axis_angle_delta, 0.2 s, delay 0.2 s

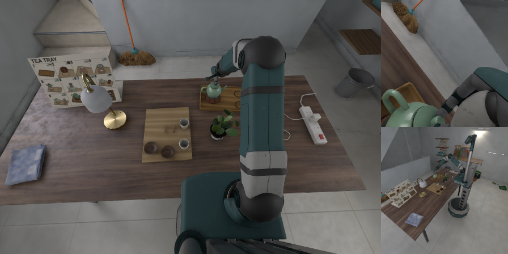R 715 29 152, 2 -10 -99, 99 17 0, 4, tips 15 33 124, 16 59 126, 7 45 63. Base. Head 0 60. Camera 7 173 848, 50 0 -87, 0 -100 0

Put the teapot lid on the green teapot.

position: 0.0 0.0 -0.4; rotation: 0.50 -0.63 0.60 0.1; gripper: 1.0; thumb: 0.0 -0.5 0.0; index: 0.0 0.5 0.0; middle: 0.0 -0.1 0.1
base: 0.0 0.0 0.0
